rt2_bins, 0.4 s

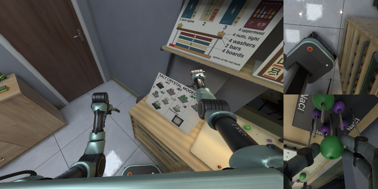R 624 -497 892, -11 -41 -91, 97 -25 0, 28, tips 0 -23 145, 12 22 147, -12 22 147. L 475 214 846, 0 0 -100, 73 -68 0, 126, tips 0 75 145, 12 -74 147, -12 -74 147. Base. Camera 133 -4 1499, 65 -3 -76, -4 -100 0

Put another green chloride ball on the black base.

0 128 128 126 128 128 128 200 128 124 129 128 131 129 128 132 129 128 128 128 128 128 128 0 128 128 128 128 128 128 128 128 128 128 128 128
